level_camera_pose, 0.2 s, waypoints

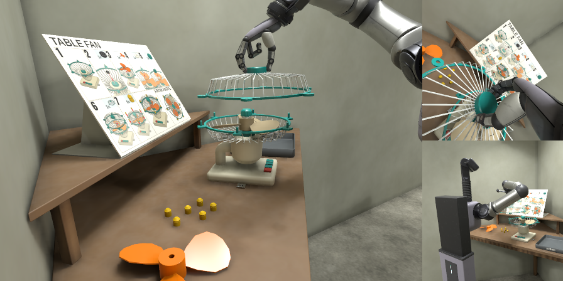R 111 9 672, 0 100 0, -98 0 21, 43, tips 13 11 104, 21 66 105, 5 67 105, -8 35 47. Base. Camera 1096, -1 27 96, 100 4 0
R528502418500600500402500521043t500500500i500500500m500500500r500500500 B500500500

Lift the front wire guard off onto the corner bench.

R529504403500600500402500521028t503525495i498487498m500488497
